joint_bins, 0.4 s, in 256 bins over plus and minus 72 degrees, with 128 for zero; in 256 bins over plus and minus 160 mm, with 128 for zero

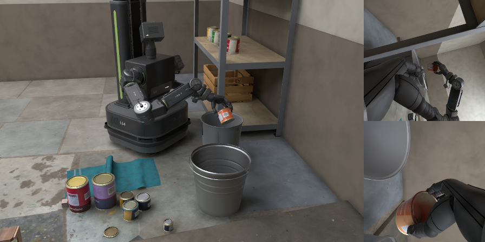R joints 68 35 -59 109 36 -69 -13, 610 -89 372, 67 -30 -68, 44 90 4, 62, tips 15 5 104, 18 79 105, 3 80 105, -11 75 102, -23 72 92. L joints -59 20 31 134 147 -55 8, 242 230 323, 12 -89 44, -98 -3 21, 81, tips 13 10 103, 18 -89 104, 3 -89 105, -11 -90 102, -24 -88 86. Torso joints 24. Camera 1400 -1494 1047, -55 73 -41, 80 60 0

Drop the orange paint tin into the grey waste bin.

125 118 125 136 130 127 138 148 127 127 129 128 129 128 128 128 128 128 128 128 128 128 128 128 128 128 128 128 128 128 255 128 128 128 128 128 128 128 128 128 128 128 128 128 128 128 129
